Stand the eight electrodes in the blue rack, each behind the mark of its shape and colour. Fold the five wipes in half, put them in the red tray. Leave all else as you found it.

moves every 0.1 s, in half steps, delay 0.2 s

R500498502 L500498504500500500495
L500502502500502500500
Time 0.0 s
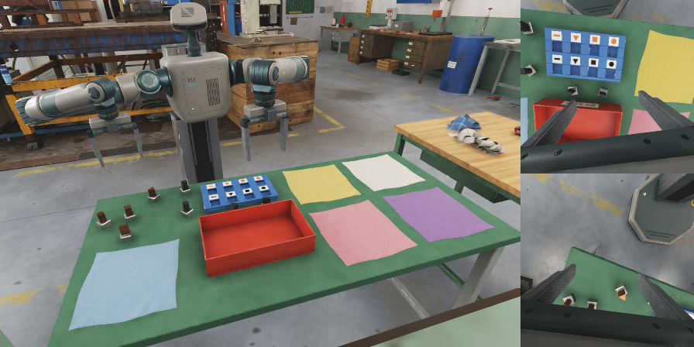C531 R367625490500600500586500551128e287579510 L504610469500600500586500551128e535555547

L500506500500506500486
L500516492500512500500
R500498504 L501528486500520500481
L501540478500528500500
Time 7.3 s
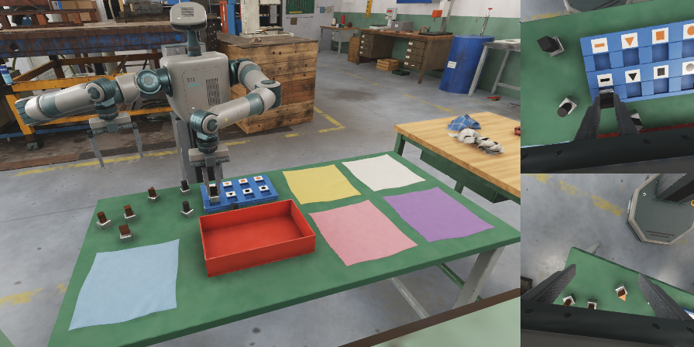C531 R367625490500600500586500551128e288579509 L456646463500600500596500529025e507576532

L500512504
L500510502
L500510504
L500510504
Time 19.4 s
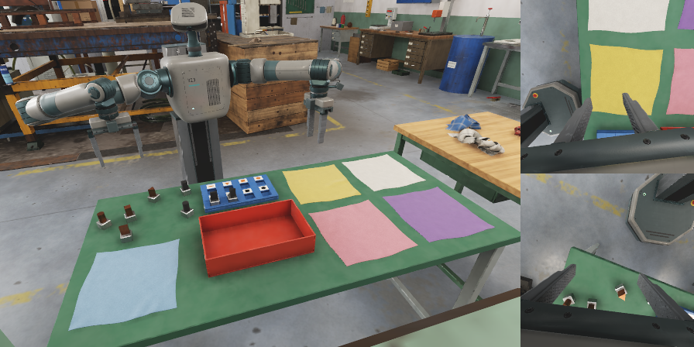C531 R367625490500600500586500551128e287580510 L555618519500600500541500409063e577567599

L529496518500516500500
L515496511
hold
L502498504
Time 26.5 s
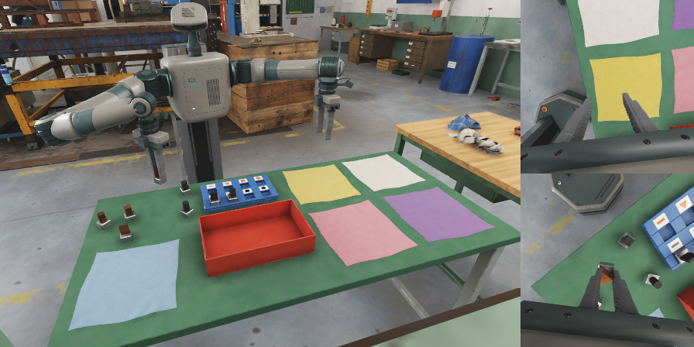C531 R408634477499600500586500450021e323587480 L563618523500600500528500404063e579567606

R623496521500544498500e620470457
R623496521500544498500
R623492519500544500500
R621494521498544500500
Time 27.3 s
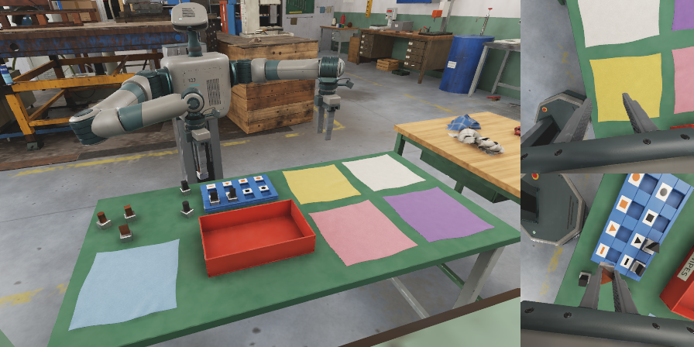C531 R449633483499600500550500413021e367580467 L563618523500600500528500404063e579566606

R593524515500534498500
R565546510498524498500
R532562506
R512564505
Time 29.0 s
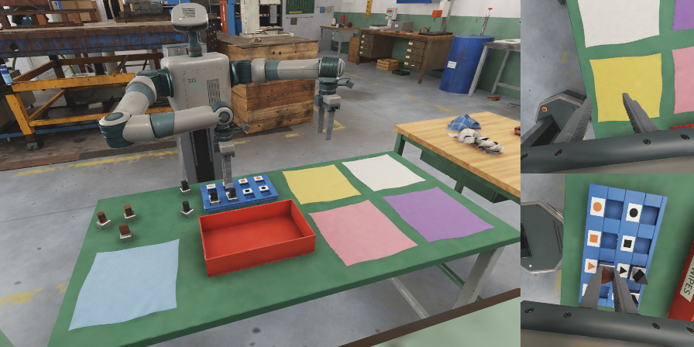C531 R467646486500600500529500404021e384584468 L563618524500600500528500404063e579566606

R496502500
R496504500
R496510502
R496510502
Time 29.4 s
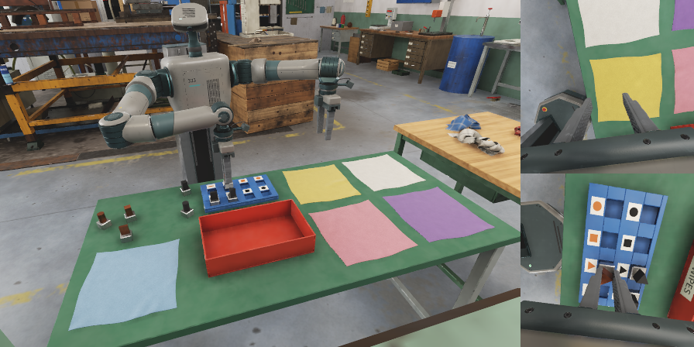C531 R467646486500600500529500404021e384584468 L563618524500600500528500404063e579566606

R498512502
R498512500
R498512500
R498512500
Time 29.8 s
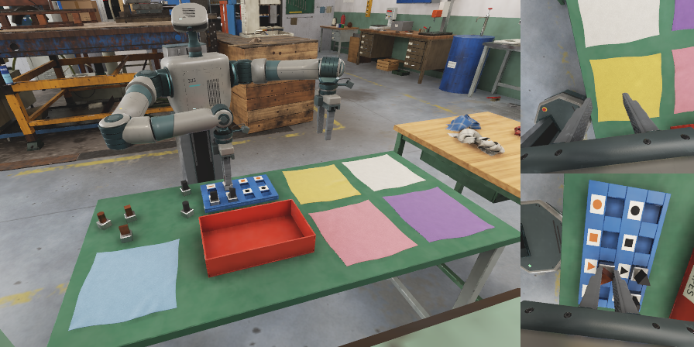C531 R466648486500600500529500404021e383585468 L563618523500600500528500404063e579566606

R498498500
R498492500
hold
hold
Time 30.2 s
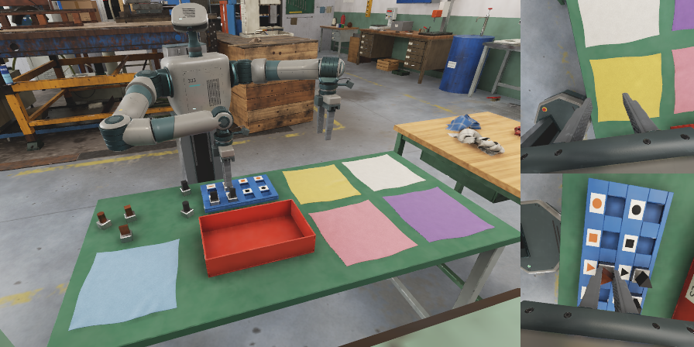C531 R466650486500600500529500404021e383587468 L563618524500600500528500404063e579566606

hold
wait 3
R500494502500502498500
hold
hold
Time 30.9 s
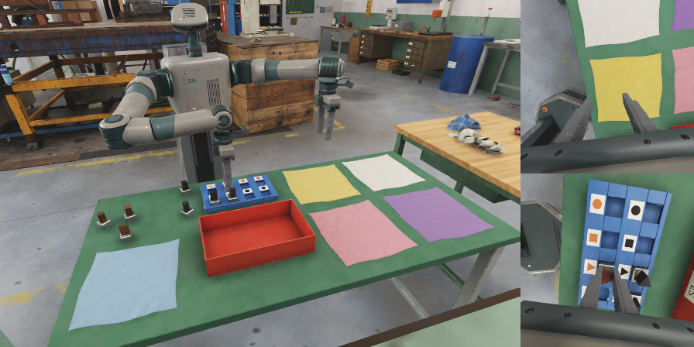C531 R466649486500600500529500404021e383586468 L563618524500600500528500404063e579566606

R500500502
R498504502
R498508502
R498510500
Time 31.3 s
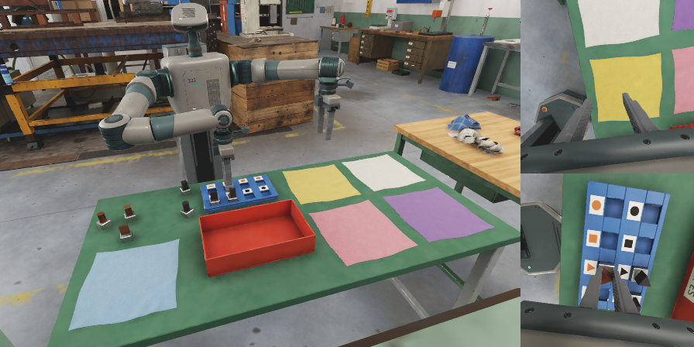C531 R467649486501600500528500404021e383586468 L563618523500600500528500404063e579566606

R498496500
hold
hold
hold
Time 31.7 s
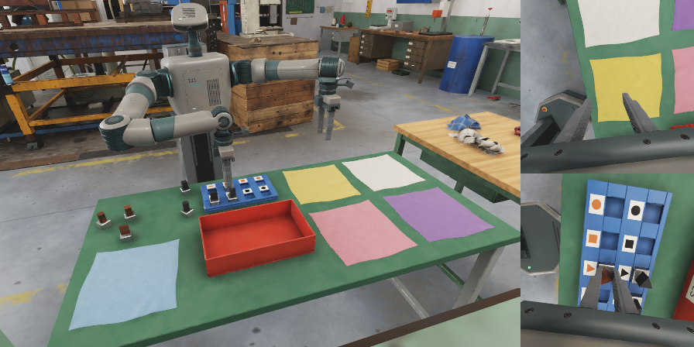C531 R467650486500600500529500404021e383587468 L563618523500600500528500404063e579566606

hold
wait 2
R498496502500498502500
hold
R498496504
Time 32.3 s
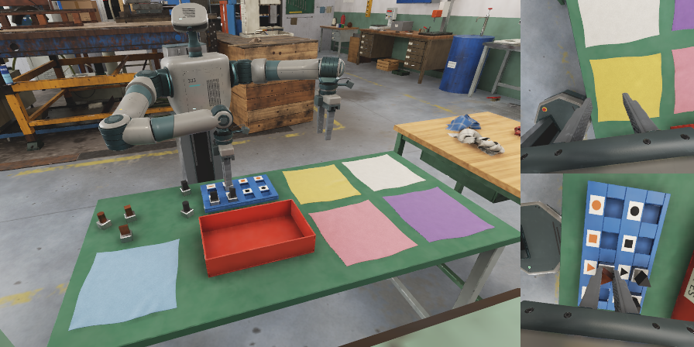C531 R467649486500600500529500404021e383586468 L563618523500600500528500404063e579566606

R498498504
R498502502
R498506502
R498510500
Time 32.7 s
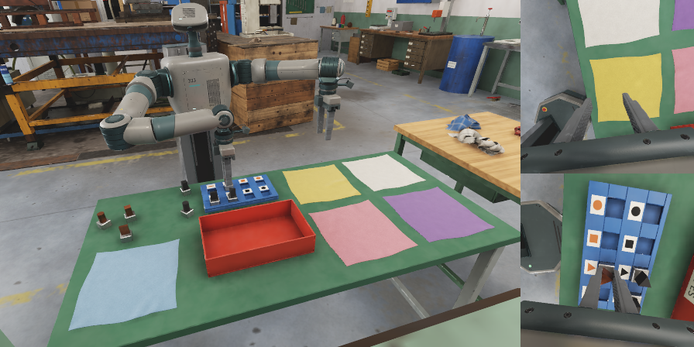C531 R467649487499600500529500404021e384586468 L563618523500600500528500404063e579566606

R498512502
R498512502
R498512502
R496512502
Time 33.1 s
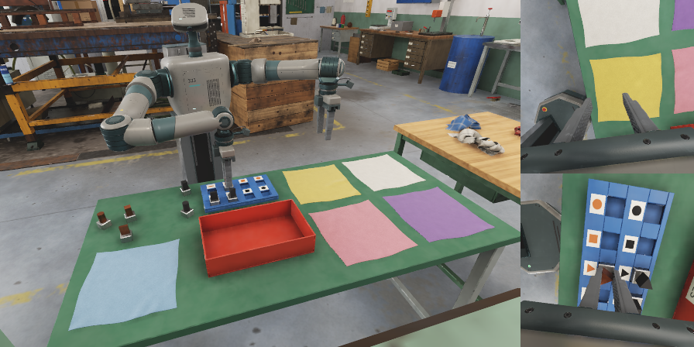C531 R467651487500600500529500404021e384587468 L563618523500600500528500404063e579566606

R498498500
hold
hold
hold
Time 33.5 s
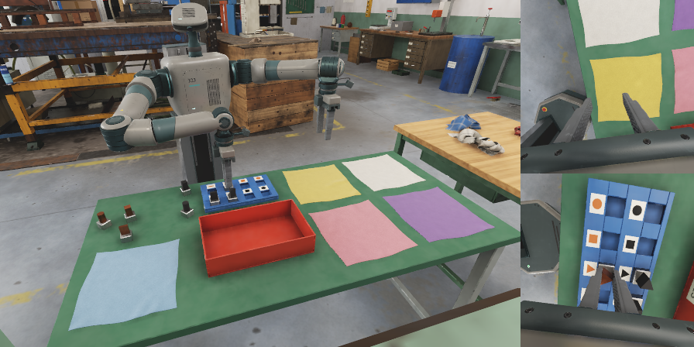C531 R467651487500600500529500404021e384587468 L563618524500600500528500404063e579566606

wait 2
R496498502500500500523
hold
R496488502
R498478502
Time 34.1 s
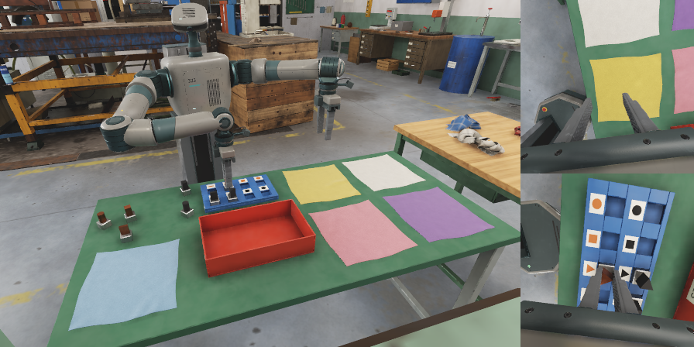C531 R467651486500600500529500404032e384587468 L563618524500600500528500404063e579566606

R498456500
R500442500
R500440500
R498452502
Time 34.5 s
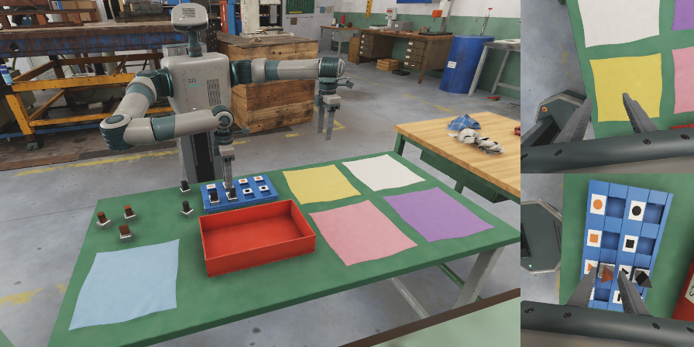C531 R467649487499600500529500404044e384586468 L563618523500600500528500404063e579566606

R498470502
hold
hold
hold
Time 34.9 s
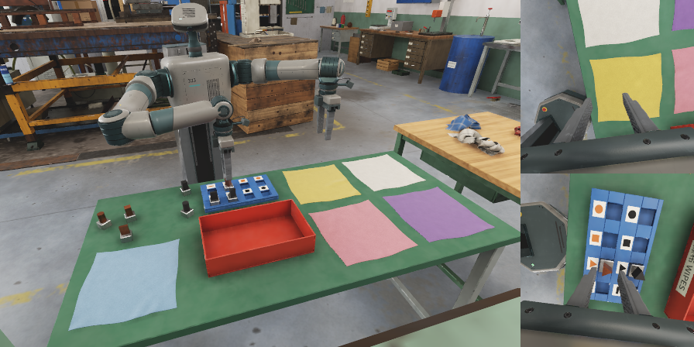C531 R467641487500600500529500404044e384582468 L563618524500600500528500404063e579566606

hold
R488496497500498498500
R477494491500496498500
R455488481500492498500
R434482472500488500503
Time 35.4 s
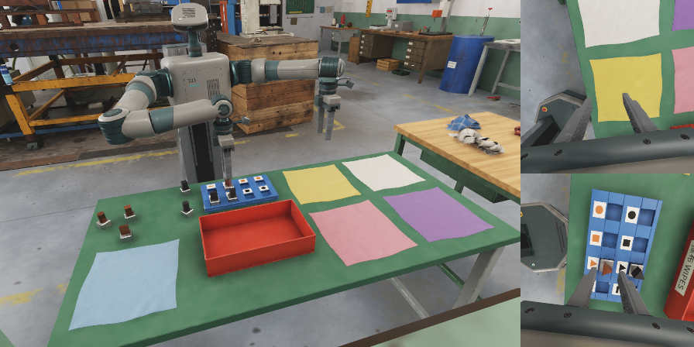C531 R467640486500600500530500404044e384581468 L563618524500600500528500404063e579566606

R412474461500484500500
R397470456500480500500
R389470452500478500500
R385474450500476500500
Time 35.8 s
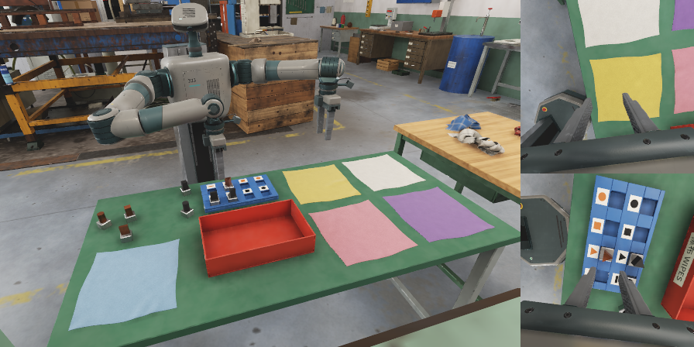C531 R458638482500600500535500406047e375580467 L563618524500600500528500404063e579566606

R383480449500476500500
R381486447500476500500
R381494449500476502500
R383498449500476502500e390494530
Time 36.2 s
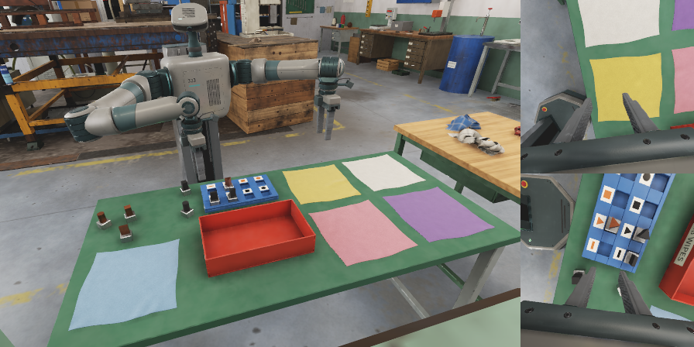C531 R441634474501600500546500411047e356578468 L563618523500600500528500404063e579566606

R383500449500478502500
R383500447500478500500
R381502447500478500500
R381500447500476500500
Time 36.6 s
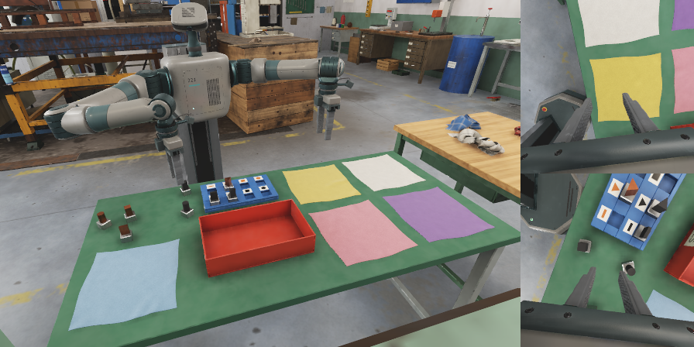C531 R423633466500600500558500418047e338577473 L563618523500600500528500404063e579566606

R381500449498476500500
R383500449498476500500
R383500449498476500500
R383500449500476502500
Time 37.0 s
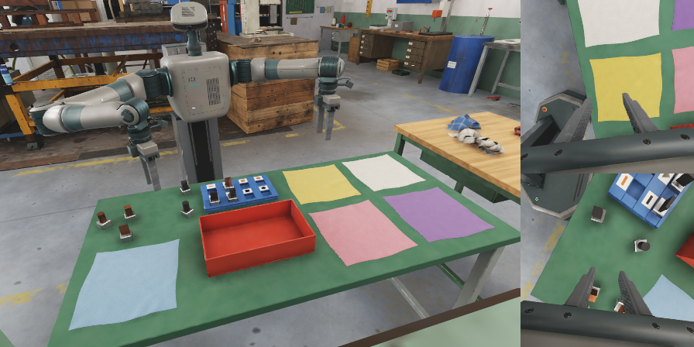C531 R404633457501600501568500426047e322577480 L563618523500600500528500404063e579566606

R383500449500476502500
R383502449500476502500
R383504449498476500500
R387512452498476500500
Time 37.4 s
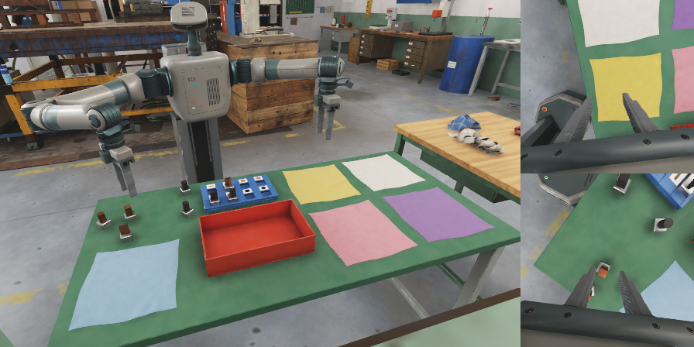C531 R386634448501600501577500436047e310577487 L563618523500600500528500404063e579566606

R408538461498482500500
R434562472498488500500
R463578484
R484580493
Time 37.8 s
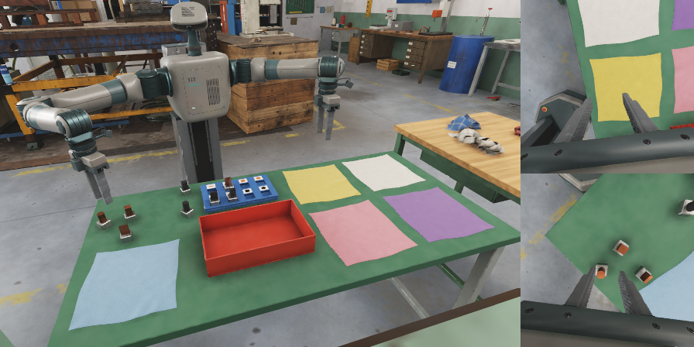C531 R368636440501600500584499446047e302576494 L563618523500600500528500404063e579566606

R496570500
R500558502
R500540502
R500526504
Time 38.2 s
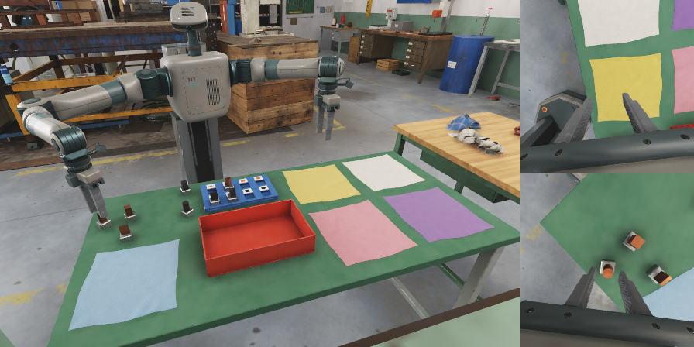C531 R364649438501600500586499448047e300579496 L563618523500600500528500404063e579566606

R500514502
hold
hold
hold
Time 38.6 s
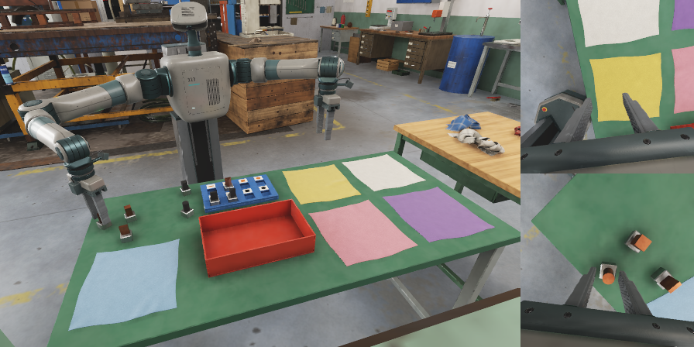C531 R364655438501600500585499448047e300580496 L563618523500600500528500404063e579566606

R500498502500500502460
R500496502500500502460
R500496502500500500467
hold
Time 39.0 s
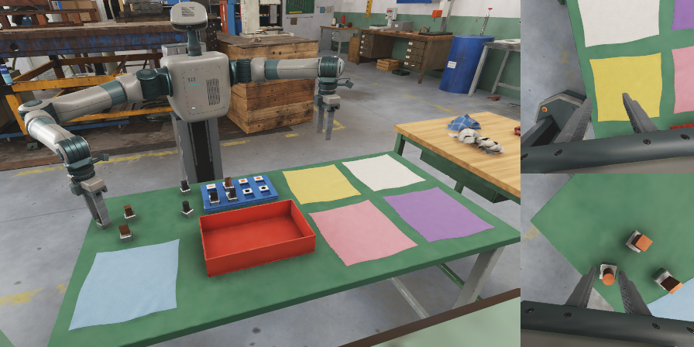C531 R364655438501600500585499448033e300580496 L563618523500600500528500404063e579566606

hold
hold
hold
hold
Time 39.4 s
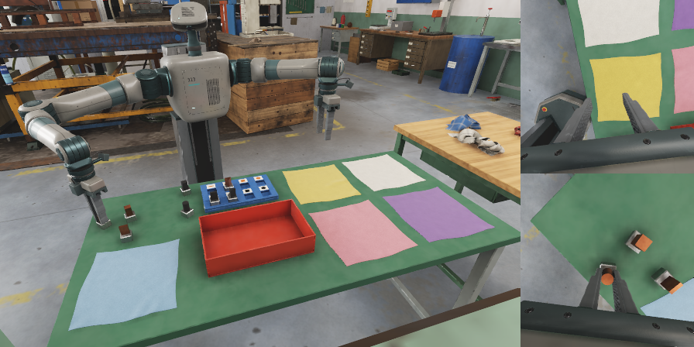C531 R364655438501600500585499448021e300580496 L563618523500600500528500404063e579566606

R502496504
R504496504
hold
hold
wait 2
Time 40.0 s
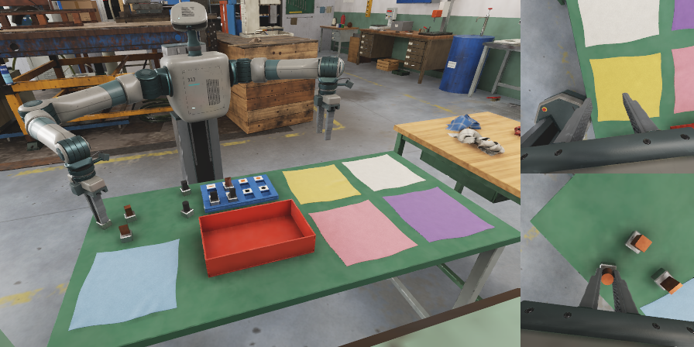C531 R364655438501600500585499448021e300581496 L563618523500600500528500404063e579566606

R500486502
R500472502
R500446502
R502420504500500502500
R506396506
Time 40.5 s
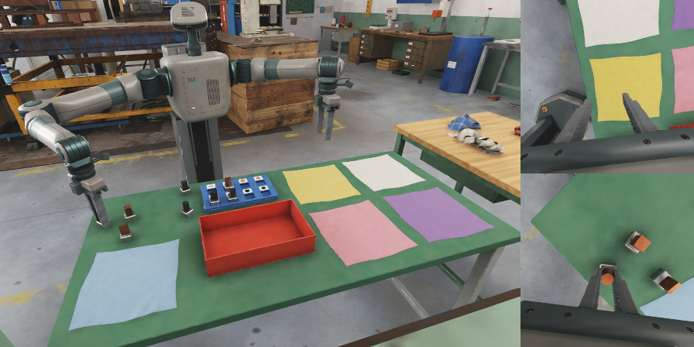C531 R364653438501600500586499448021e300580496 L563618523500600500528500404063e579566606

R519386511
R547406523500506502500
R580436537500512502500
R605468548500518500500
